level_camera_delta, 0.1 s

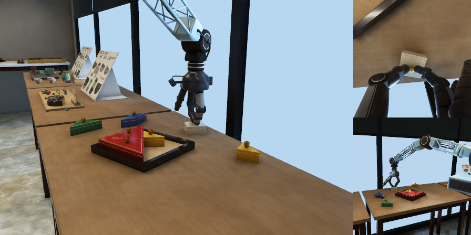R 69 288 1074, 0 100 0, -31 0 95, 10, tips 0 -19 176, 30 124 158, 0 15 178, -30 120 162. Camera 346, 0 26 97, 100 0 0

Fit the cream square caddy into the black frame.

R499499499500500500490t500517492i500493506m500472485r500494505
